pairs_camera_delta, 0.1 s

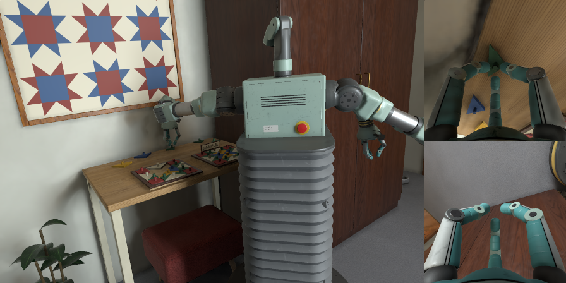R 736 59 1309, 36 88 31, -87 19 46, 22, tips 0 -19 146, 16 9 146, -16 9 146. L -244 7 1700, 5 95 31, 100 -4 -6, 21, tips 0 18 146, 16 -9 146, -16 -9 146. Base. Camera 462, -9 -96 -26

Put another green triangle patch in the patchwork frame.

R: position x=+0 y=+0 z=+0 grip=+1 thumb thumb_x=+0 thumb_y=+0 thumb_z=+0 index index_x=+0 index_y=+0 index_z=+0 middle middle_x=+0 middle_y=+0 middle_z=+0 | L: position x=+1 y=+15 z=+6 rotation rx=+0.1 ry=-0.2 rz=-0.1 grip=-8 thumb thumb_x=+0 thumb_y=-3 thumb_z=+0 index index_x=-3 index_y=+2 index_z=+0 middle middle_x=+3 middle_y=+1 middle_z=+0 | base forward=+0 left=+0 turn_left=+0.0
